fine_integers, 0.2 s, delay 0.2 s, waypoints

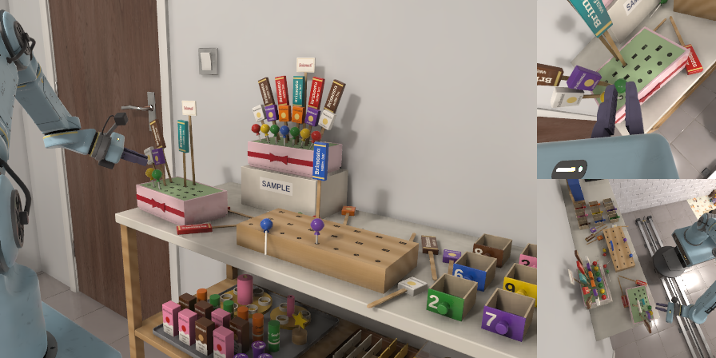R 587 391 151, 77 -49 -40, -59 -79 -17, 13. Base. Camera -96 -557 391, 76 60 -25, 62 -78 1
58650,39130,15121,22958,-9172,15842,1273,0,0,0

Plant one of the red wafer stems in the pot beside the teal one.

58611,31632,14462,18517,-20528,12364,3978,6,25,1
